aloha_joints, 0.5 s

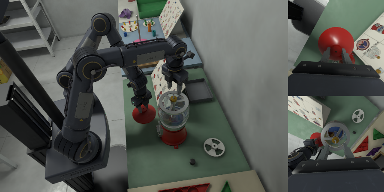R joints -46 44 -45 68 9 81 163, 531 -87 402, 0 -1 -100, 42 -91 0, 46. L joints -17 49 8 111 -43 37 -5, 395 43 153, 0 0 -100, 92 40 0, 37. Torso joints 579. Base. Camera 299 -638 1050, 11 65 -75, 96 -27 -10
[-0.295, 0.847, 0.143, 1.937, -0.755, 0.651, -0.085, 0.33, -0.801, 0.768, -0.782, 1.194, 0.163, 1.412, 2.845, 0.42, 0.579, 0.000, 0.000, 0.000]

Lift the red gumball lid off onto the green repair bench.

[-0.321, 1.045, 0.036, 1.890, -0.880, 0.479, -0.047, 0.01, -0.804, 0.777, -0.780, 1.227, 0.170, 1.372, 2.854, 0.42, 0.579, 0.000, 0.000, 0.001]
